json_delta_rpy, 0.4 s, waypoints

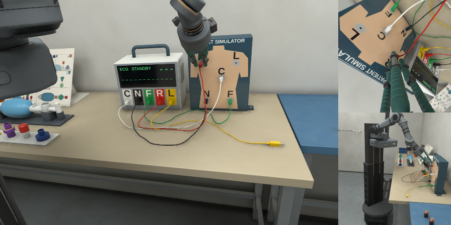R 663 118 223, 51 51 -69, -49 -49 -72, 26. Base. Camera 128 -581 432, 43 79 -43, 86 -51 -8

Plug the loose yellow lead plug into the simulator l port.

{"arm": {"position": {"x": -10.2, "y": -54.6, "z": 3.1}, "rotation": {"roll": -0.5, "pitch": 0.5, "yaw": -13.9}}}
